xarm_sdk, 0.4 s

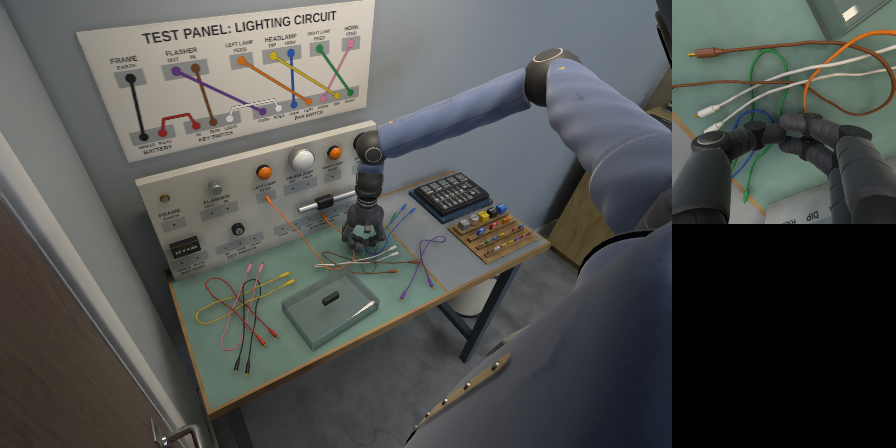R 722 -368 31, 2 0 -100, 65 76 1, 0, tips 0 -9 159, 15 4 160, -15 4 160. Base. Camera 110 247 912, 57 -47 -68, -62 -79 3
arm.set_servo_cartesian([721.9, -368.4, 30.8, 179.4, 0.8, 139.3])
arm.set_gripper_position(0)
arm.move_thumb(0.0, -8.7, 158.6)
arm.move_index(15.2, 4.4, 160.3)
arm.move_middle(-15.2, 4.2, 160.3)
base.move(0.0, 0.0, 0.0)

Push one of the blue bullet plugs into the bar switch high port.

arm.set_servo_cartesian([668.3, -359.9, 18.7, 179.8, 0.2, 145.9])
arm.move_thumb(0.0, -3.1, 155.4)
arm.move_index(15.2, -1.3, 157.1)
arm.move_middle(-15.2, -0.8, 157.3)
